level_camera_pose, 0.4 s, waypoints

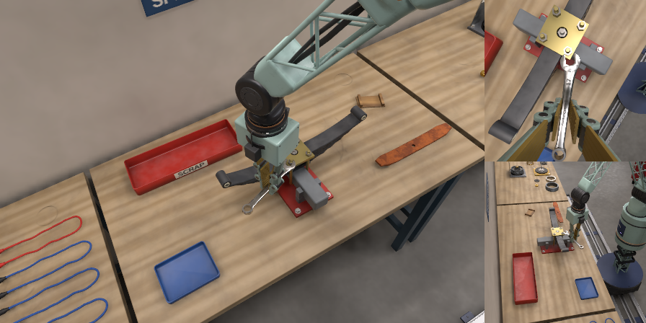R 2 769 512, 0 100 1, 76 1 -65, 16. Base. Camera 960, -7 79 61, 100 9 0
R501692378500600501576501435016 B500500500

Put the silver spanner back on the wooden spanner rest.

R523684404500600500562500421000
